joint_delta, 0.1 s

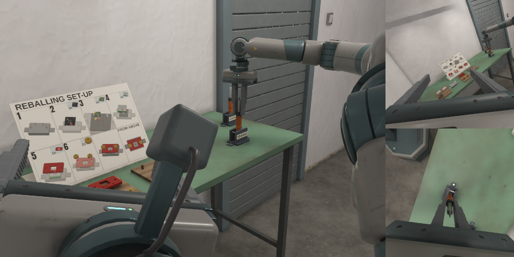R joints 81 64 -76 83 -95 95 -71, 616 -538 932, 0 0 -100, 100 -2 0, 22. L joints -24 41 79 133 125 -72 138, 338 445 1171, 78 -62 -7, -61 -73 -30, 128. Torso joints 674. Base. Camera 86 655 1316, 50 -80 -33, -85 -53 -2

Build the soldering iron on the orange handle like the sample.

R492498512500495506855478 B500500500
